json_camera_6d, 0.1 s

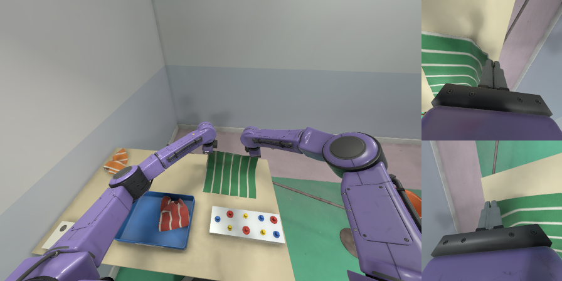R 260 80 779, 41 46 79, -10 88 -46, 2. L -6 62 799, 7 47 88, 9 -88 46, 6. Base. Head 3 44. Camera 1536, 0 -72 -70
{"right": {"position": [0.260, 0.080, 0.779], "rotation": [0.907, -0.112, -0.405, -0.098, 0.881, -0.463], "gripper": 0.002}, "left": {"position": [-0.006, 0.062, 0.799], "rotation": [-0.993, -0.050, 0.104, 0.093, -0.881, 0.463], "gripper": 0.006}, "base": [0.000, 0.000, 0.000], "head": [0.053, 0.769]}

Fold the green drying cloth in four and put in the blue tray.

{"right": {"position": [0.259, 0.081, 0.777], "rotation": [0.909, -0.107, -0.403, -0.099, 0.883, -0.459], "gripper": 0.000}, "left": {"position": [-0.006, 0.063, 0.797], "rotation": [-0.993, -0.050, 0.105, 0.093, -0.881, 0.463], "gripper": 0.005}, "base": [0.000, 0.000, 0.000], "head": [0.054, 0.769]}
